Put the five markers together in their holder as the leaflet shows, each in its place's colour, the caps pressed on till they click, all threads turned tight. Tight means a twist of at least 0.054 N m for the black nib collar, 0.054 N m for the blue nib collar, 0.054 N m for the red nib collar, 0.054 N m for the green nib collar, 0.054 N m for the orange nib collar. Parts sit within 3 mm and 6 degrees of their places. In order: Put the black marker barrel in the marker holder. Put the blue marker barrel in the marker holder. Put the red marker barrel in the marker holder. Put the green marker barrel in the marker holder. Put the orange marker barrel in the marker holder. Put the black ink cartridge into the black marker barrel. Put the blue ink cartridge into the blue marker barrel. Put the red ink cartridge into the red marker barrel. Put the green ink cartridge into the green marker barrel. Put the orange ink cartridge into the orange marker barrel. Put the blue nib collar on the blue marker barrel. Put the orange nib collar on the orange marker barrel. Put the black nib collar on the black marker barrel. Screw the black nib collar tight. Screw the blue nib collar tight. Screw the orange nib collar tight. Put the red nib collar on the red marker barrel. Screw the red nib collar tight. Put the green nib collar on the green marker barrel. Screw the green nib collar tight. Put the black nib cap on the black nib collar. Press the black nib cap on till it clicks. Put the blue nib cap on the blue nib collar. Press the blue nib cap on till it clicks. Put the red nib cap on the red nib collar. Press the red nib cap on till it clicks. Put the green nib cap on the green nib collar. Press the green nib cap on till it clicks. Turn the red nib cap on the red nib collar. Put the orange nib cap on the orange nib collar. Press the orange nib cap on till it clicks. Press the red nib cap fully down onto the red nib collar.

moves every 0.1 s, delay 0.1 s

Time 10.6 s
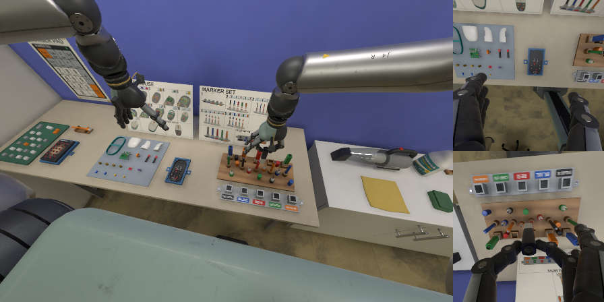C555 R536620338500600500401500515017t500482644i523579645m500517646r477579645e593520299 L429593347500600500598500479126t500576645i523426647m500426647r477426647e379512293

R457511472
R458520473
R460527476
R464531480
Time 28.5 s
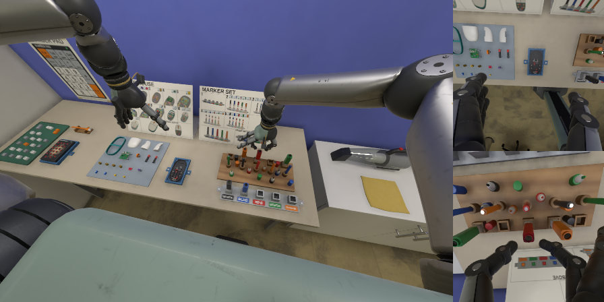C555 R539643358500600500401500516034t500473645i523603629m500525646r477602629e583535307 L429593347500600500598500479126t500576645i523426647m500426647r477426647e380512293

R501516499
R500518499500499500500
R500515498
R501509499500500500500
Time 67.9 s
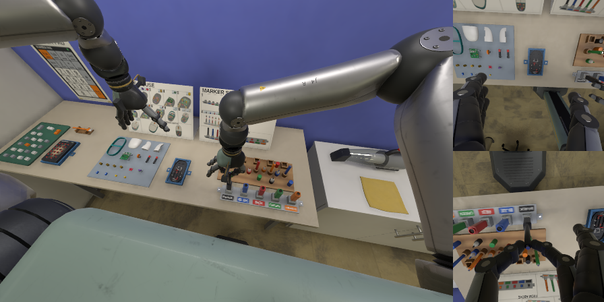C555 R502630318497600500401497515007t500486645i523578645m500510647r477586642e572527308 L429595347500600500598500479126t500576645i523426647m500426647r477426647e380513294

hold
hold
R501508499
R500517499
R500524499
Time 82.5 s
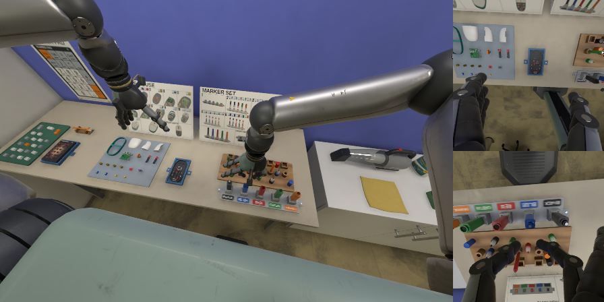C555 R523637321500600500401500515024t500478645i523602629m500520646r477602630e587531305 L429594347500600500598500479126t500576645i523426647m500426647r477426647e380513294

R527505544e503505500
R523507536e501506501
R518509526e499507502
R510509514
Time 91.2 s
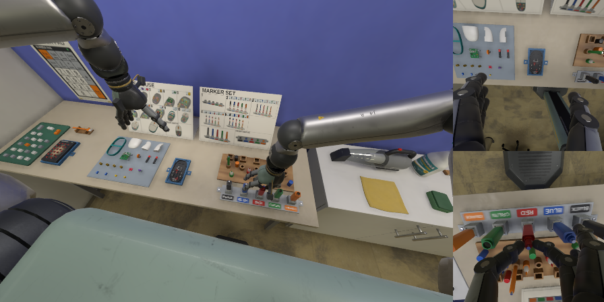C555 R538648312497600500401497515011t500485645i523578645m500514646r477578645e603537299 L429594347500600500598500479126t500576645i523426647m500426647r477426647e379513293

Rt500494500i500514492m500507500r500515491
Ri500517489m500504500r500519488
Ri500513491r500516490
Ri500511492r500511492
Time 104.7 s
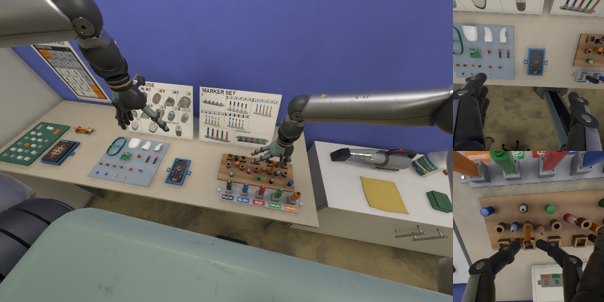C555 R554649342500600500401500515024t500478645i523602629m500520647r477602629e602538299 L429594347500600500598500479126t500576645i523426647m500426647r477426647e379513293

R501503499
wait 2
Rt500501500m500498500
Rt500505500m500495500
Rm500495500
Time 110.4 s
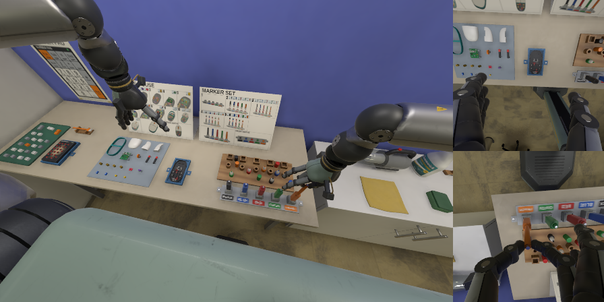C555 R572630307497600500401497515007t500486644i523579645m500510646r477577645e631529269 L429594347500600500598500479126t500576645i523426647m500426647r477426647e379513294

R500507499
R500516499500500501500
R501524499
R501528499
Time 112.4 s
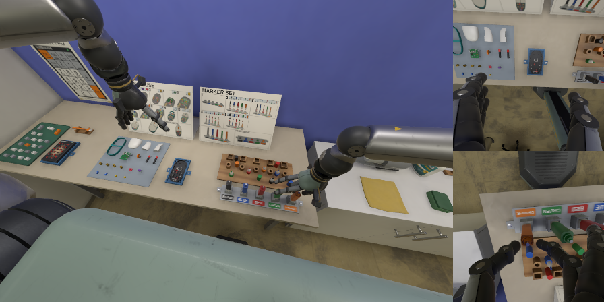C555 R572647307496600500401496515024t500478645i523597634m500520647r477596634e630538273 L429594347500600500598500479126t500576645i523426647m500426647r477426647e379513294

R500495499500500498500r500506495
R500489499500500497500
R500481499500500497500
R500476498i500501499r500501499
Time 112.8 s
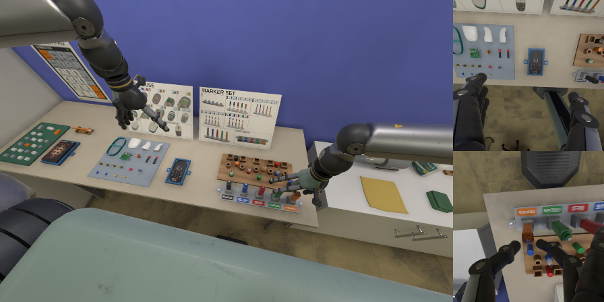C555 R572644307499600500401499515024t500478645i523602630m500520647r477602630e629536274 L429595347500600500598500479126t500576645i523426647m500426647r477426647e379513294

R500479498
R500485499
R500492499
R500497499i500502498
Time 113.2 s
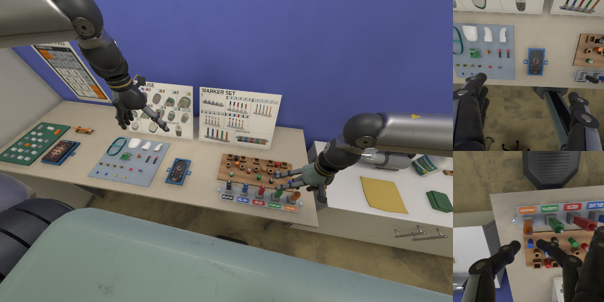C555 R572636307500600500401500515024t500478645i523601630m500520647r477602629e629532273 L429594347500600500598500479126t500576645i523426647m500426647r477426647e379513294

hold
hold
R500493500500501500500t500499500m500501500
R499488503500503500500t500497500m500503500
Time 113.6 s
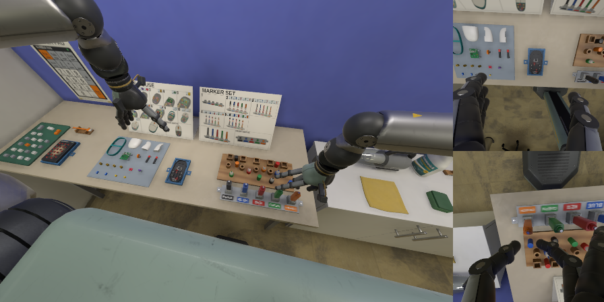C555 R572636307500600500401500516024t500478645i523601631m500520647r477602629e629532273 L429595347500600500598500479126t500576645i523426647m500426647r477426647e379513294

R496493511501510500500e492493508
R494502520500518500500
R492512528500524500500
R490520533500528500500
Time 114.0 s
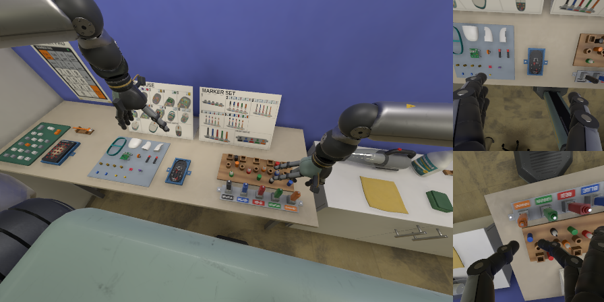C555 R570635314500600500406500534030t500476645i523601631m500523647r477602629e627529276 L429594348500600500598500479126t500576645i523426647m500426647r477426647e379513294

R490523534501529500500
R491524534501529500500
R491523533501529500500
R490523532501529500500e476519524
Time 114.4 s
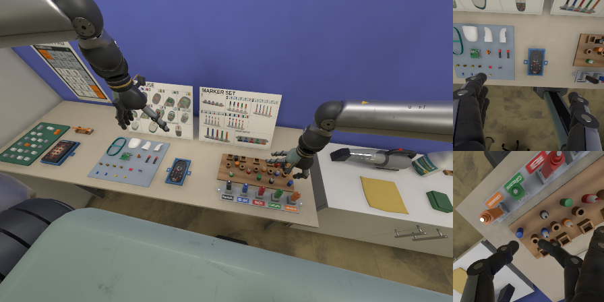C555 R566645329500600500429500571030t500475645i523601631m500523647r477602629e619537287 L429595347500600500598500479126t500576645i523426647m500426647r477426647e379513293

R492522526501523500500
R495521519501517500500
R498515510501509500500
R500510504501504500500
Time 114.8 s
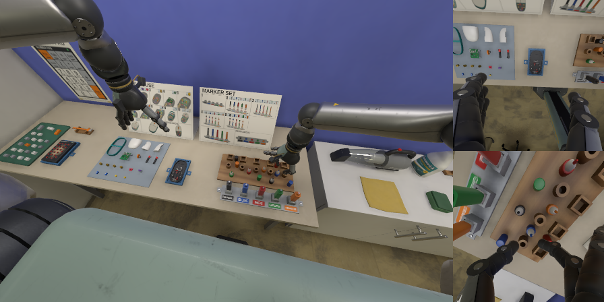C555 R563655339500600499455501589030t500475645i523601631m500523647r477602629e611545294 L429595347500600500598500479126t500576645i523426647m500426647r477426647e379513293

R500504500
hold
hold
hold
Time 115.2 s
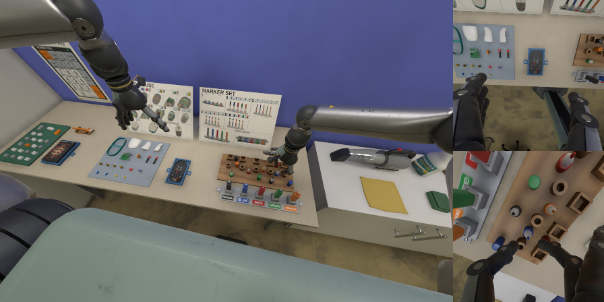C555 R562657340500600500456500590030t500475645i523601631m500523647r477602629e609547296 L429595347500600500598500479126t500576645i523426647m500426647r477426647e379513293

R502504499
R502510500
R502516500
R501520499
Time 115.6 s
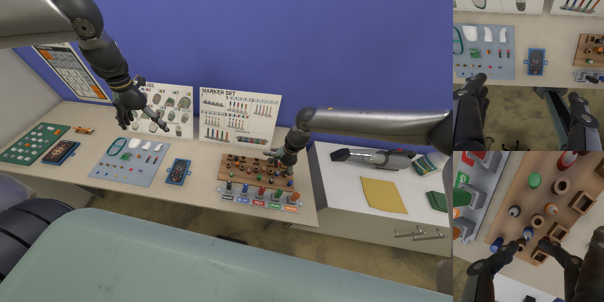C555 R562660340500600500456500590030t500475645i523601631m500523647r477602629e609548296 L429595347500600500598500479126t500576645i523426647m500426647r477426647e379513293

R501521499
R501519499
R500514499
R501509498e495504504
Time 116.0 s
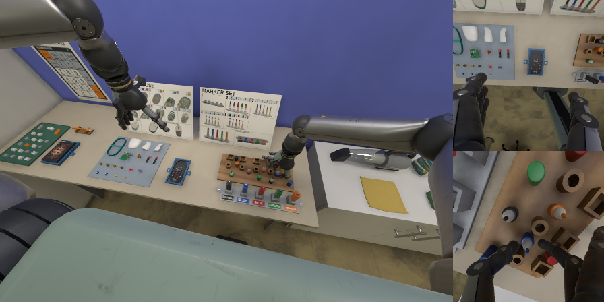C555 R562669340500600500456500590030t500475645i523601631m500523647r477602629e607555297 L429595347500600500598500479126t500576645i523426647m500426647r477426647e379513293

R501503499
hold
hold
Rt500503500i500502498m500495500
Rt500505500m500494500
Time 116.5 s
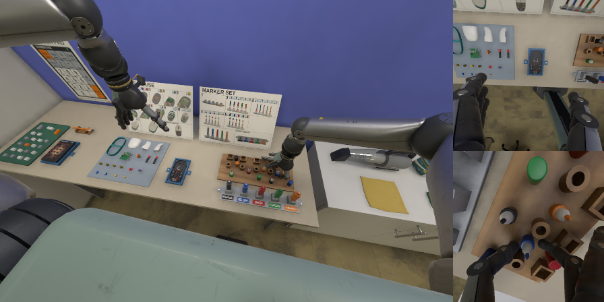C555 R563669340500600500456500590030t500475645i523601631m500523647r477602629e607554297 L429594347500600500598500479126t500576645i523426647m500426647r477426647e379513293

Rm500494500
Rt500505500i500502498m500494500
Rt500505500m500494499
Rt500502499m500495498
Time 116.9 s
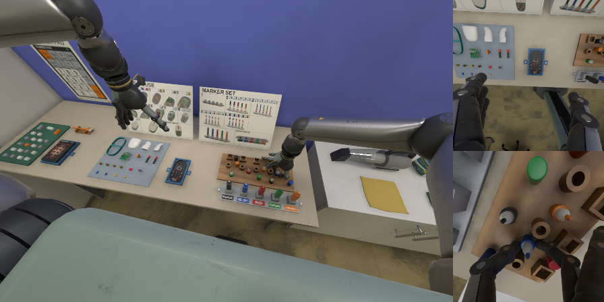C555 R563669340500600500456500590020t500479645i523601631m500517647r477602629e607554297 L429594347500600500598500479126t500576645i523426647m500426647r477426647e379513293

Rt500506498i500500499m500490496r500497503
Rt500509496i500497503m500484493r500494505
Rt500511496i500494505m500484493r500494505
Rt500511496i500494505m500483493r500494505
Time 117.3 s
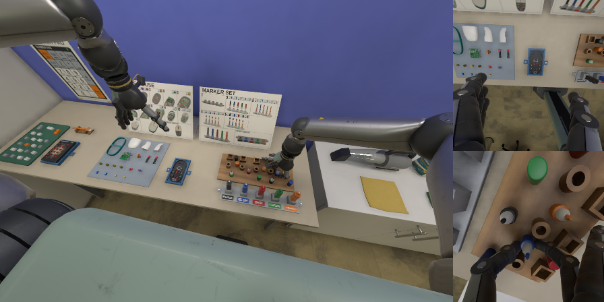C555 R563669340500600500456500590017t500481645i523597634m500515646r477599633e607554297 L429594347500600500598500479126t500576645i523426647m500426647r477426647e379513293

Ri500494504r500494505
Ri500495503r500493505
Rt500507498i500496503m500489496r500493505
R500496499t500504499i500495503m500493498r500497502
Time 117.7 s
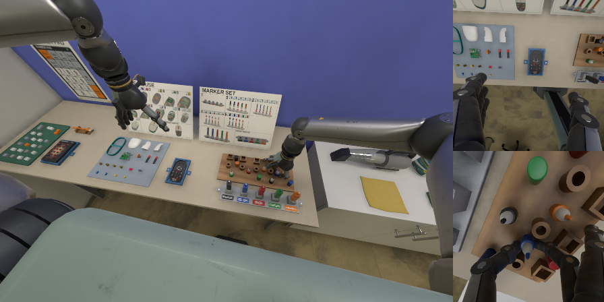C555 R563669340500600500456500590017t500481645i523590639m500515646r477591638e607554297 L429594347500600500598500479126t500576645i523426647m500426647r477426647e379513293

R500489499i500497502r500498501
R497481496500498500500i500500499r500500499
R490474493500493500500i500501499r500499500
R480471488500487500500i500499500r500498501
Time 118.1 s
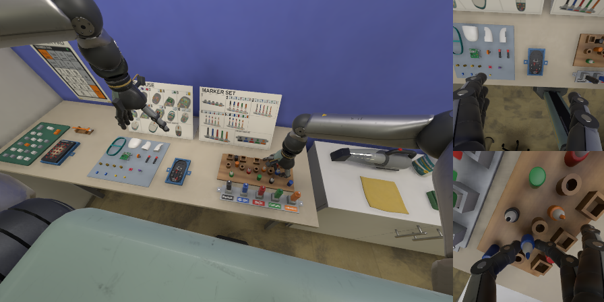C555 R561664339500600500454500589018t500480645i523587641m500516647r477588640e607552297 L429594347500600500598500479126t500576645i523426647m500426647r477426647e379513293

R469473482500481500500i500497502r500496502
R463475477500477500500e486482508
R461476477499475500500e482481510
R461477477499475500500e478483511
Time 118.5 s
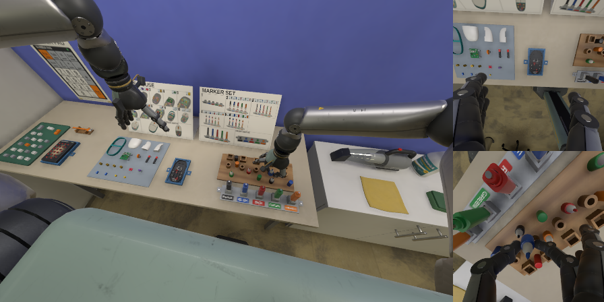C555 R548653332500600501430499572018t500480645i523585642m500516647r477585642e605544298 L429595347500600500598500479126t500576645i523426647m500426647r477426647e379513293

R460477476500475500500
R461476477500475500500
R462477477499475500500
R465481478499477500500
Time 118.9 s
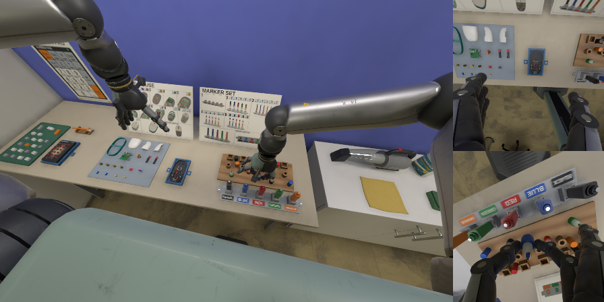C555 R531643322500600500408500540018t500480645i523584642m500516647r477584642e595537303 L429595347500600500598500479126t500576645i523426647m500426647r477426647e379513293

R470490482500481500500
R480498488500487500500
R490505493500493501500e489500503
R497506496e495501501
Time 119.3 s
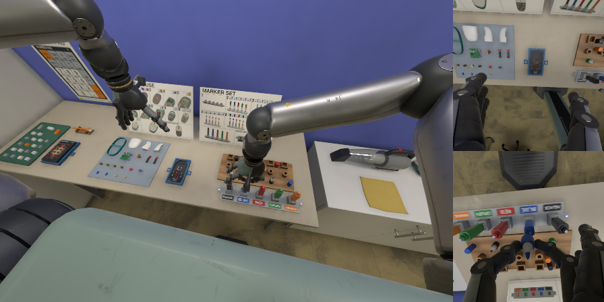C555 R520640315500600500401500516018t500480645i523584642m500516647r477584642e585533306 L429595347500600500598500479126t500576645i523426647m500426647r477426647e380513294

Re498503501
R501500499
R501500499500500500500
hold
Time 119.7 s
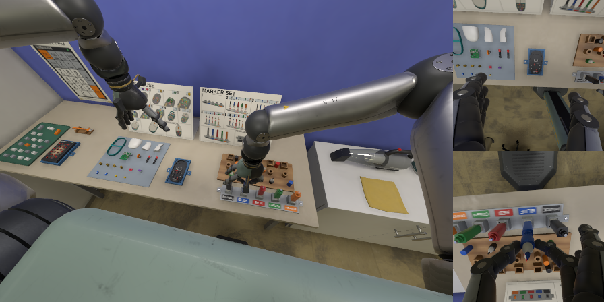C555 R519641315500600500401500516018t500480645i523584642m500516647r477584642e584534306 L429595347500600500598500479126t500576645i523426647m500426647r477426647e379513294

R501500499
R501501500
R501503500
R501504500
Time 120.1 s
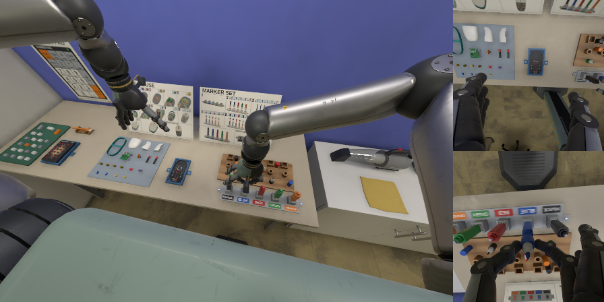C555 R519642315500600500401500515018t500480645i523584642m500516647r477584642e584534306 L429595347500600500598500479126t500576645i523426647m500426647r477426647e380513293

R501504499
R501504499
R501504499
R501504499
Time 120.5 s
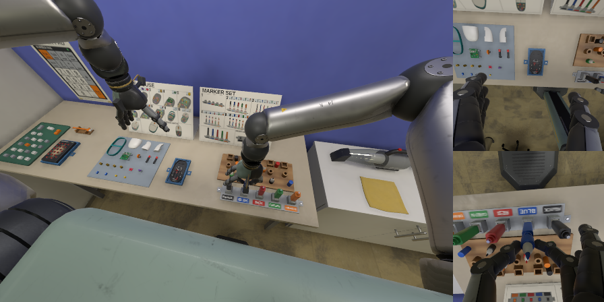C555 R519644315500600500401500515018t500480645i523584642m500516647r477584642e584536307 L429595347500600500598500479126t500576645i523426647m500426647r477426647e380513293

R501504498
R500505498
R500505499
R501504499
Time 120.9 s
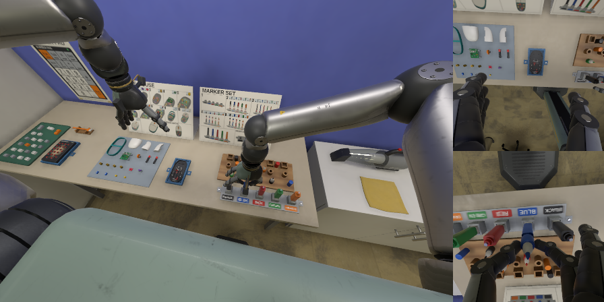C555 R519646315500600500401500516018t500480645i523584642m500516647r477584642e584538307 L429595347500600500598500479126t500576645i523426647m500426647r477426647e379513293

R501503499
R501499499t500506498m500492497
Rt500507498i500499500m500490497r500498501
Ri500498501r500496502
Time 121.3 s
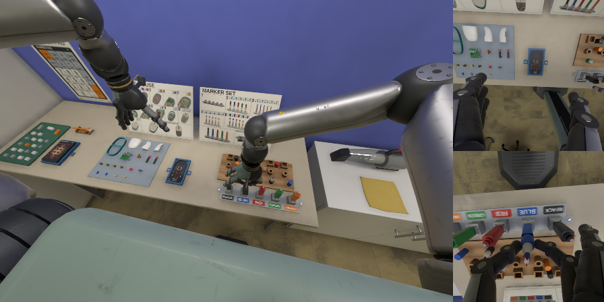C555 R519646315500600500401500516018t500480645i523584642m500516647r477584642e584538307 L429595347500600500598500479126t500576645i523426647m500426647r477426647e380513294

Ri500497501r500495503
Ri500496502r500496502
hold
Ri500497501r500498501
Rt500503499i500499500m500495499r500500501
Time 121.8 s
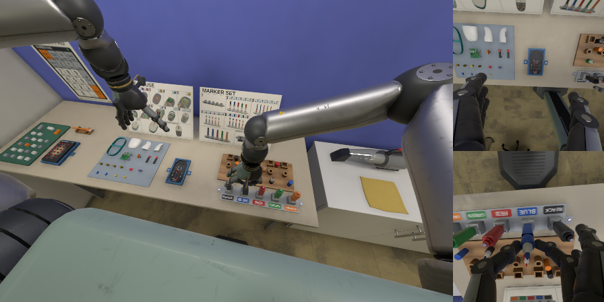C555 R519647315500600500401500515017t500481645i523580644m500516647r477579645e584538307 L429595347500600500598500479126t500576645i523426647m500426647r477426647e380513294

Rt500499500i500502499m500500501r500501500
Rm500501500
R500500498t500499500
Rt500499500m500501499
Rt500498500m500501500
Rt500494500i500503499m500506500r500503498
Ri500512493r500512493
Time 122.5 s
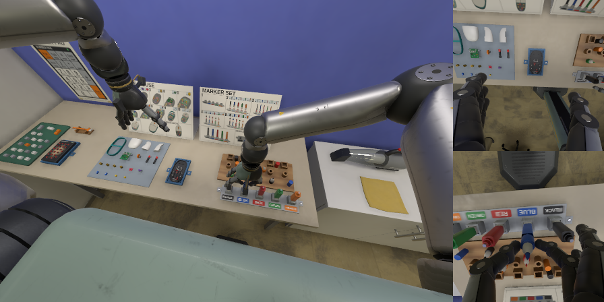C555 R519647315500600500401500515022t500479645i523581644m500518647r477580645e584538307 L429595347500600500598500479126t500576645i523426647m500426647r477426647e380513294

Rt500497500i500514492r500517490
R501499499i500513491r500515490
Rt500501500i500510492r500510492
Ri500507494r500504497
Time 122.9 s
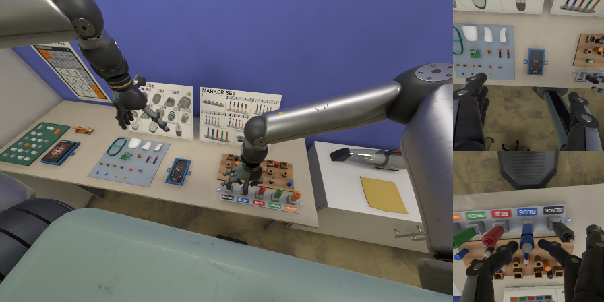C555 R519647315500600500401500515031t500474645i523595636m500523647r477596635e584538307 L429595347500600500598500479126t500576645i523426647m500426647r477426647e379513293

Ri500505496r500508493
hold
Ri500501499r500504496
Rr500503497
